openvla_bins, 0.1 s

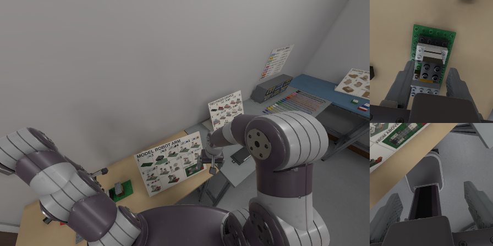R 124 224 636, 0 72 69, 100 -1 1, 94. L -478 378 679, -1 72 69, -48 -61 63, 49. Base. Camera 869, 0 -72 -69

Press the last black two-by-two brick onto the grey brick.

128 128 128 128 128 128 255 135 127 120 130 127 127 134 128 128 128
